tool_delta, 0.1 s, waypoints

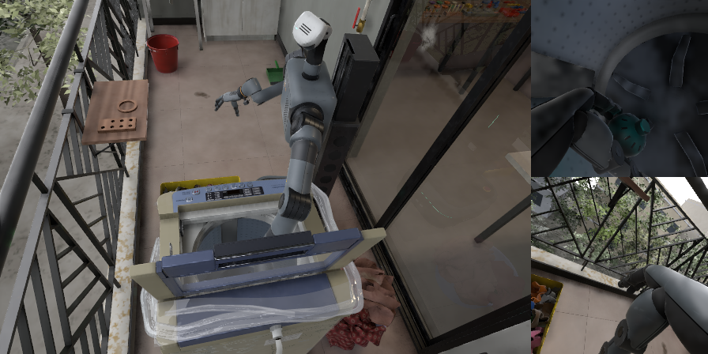R -115 1112 1360, -14 99 2, -97 -14 21, 96, tips 17 -13 122, 29 106 123, 6 107 125, -18 107 121. L 87 1367 510, -34 80 50, -66 -58 48, 91, tips 17 8 123, 28 -99 126, 6 -101 125, -17 -101 121. Base. Camera 1770, 7 77 63, 100 -9 0

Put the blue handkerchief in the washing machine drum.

R500500500t500500500i500500500m500500500r501500501 L497517456500500500499t500500500i500498499m500500500r500500500 B501500499
